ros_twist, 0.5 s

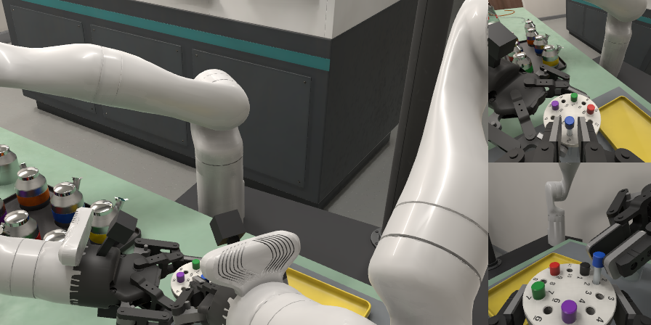R 417 -142 947, -49 85 -17, 87 50 0, 74. L 444 -101 992, -51 -72 -47, -82 58 0, 17. Camera 828 158 1431, -75 -42 -51, -49 87 0

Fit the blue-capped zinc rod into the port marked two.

right_twist: {linear: {x: 0.000, y: 0.000, z: 0.000}, angular: {x: 0.00, y: 0.00, z: 0.00}}
right_gripper: {position: 0.055}
left_twist: {linear: {x: -0.007, y: -0.012, z: 0.038}, angular: {x: 0.00, y: 0.00, z: 0.00}}
left_gripper: {position: 0.017}
